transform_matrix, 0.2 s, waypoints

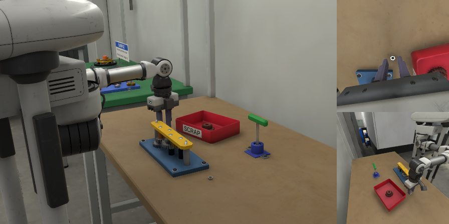R 716 294 854, 0 0 -100, 100 -2 0, 26. Base. Camera -105 -815 1340, 58 76 -30, 79 -62 -5
matrix: 0.016 1.000 0.003 0.716 1.000 -0.016 0.000 0.294 0.000 0.003 -1.000 0.854; gripper: 0.026
base: 0.000 0.000 0.000

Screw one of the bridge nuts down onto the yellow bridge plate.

matrix: 0.018 1.000 0.003 0.716 1.000 -0.018 -0.002 0.294 -0.002 0.003 -1.000 0.836
